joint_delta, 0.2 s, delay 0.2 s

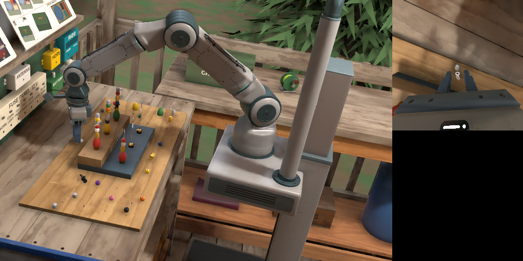R joints -28 46 -15 83 13 53 157, 621 195 37, -1 0 -100, 55 -84 0, 30. Torso joints 518. Base. Camera 0 1448 865, 16 -86 -48, -96 -25 14

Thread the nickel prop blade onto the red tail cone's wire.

R501507503505501487492500 B500500500
